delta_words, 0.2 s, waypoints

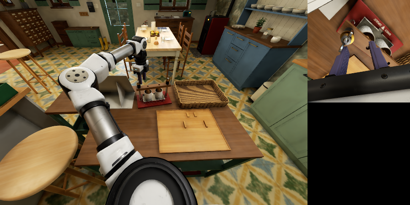R -76 403 585, 0 100 1, 42 0 91, 41. Base. Camera 609, 0 73 68, 100 0 0

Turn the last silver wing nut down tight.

R left 24 up 1 near 4 ccw 6 open 1 B500500500
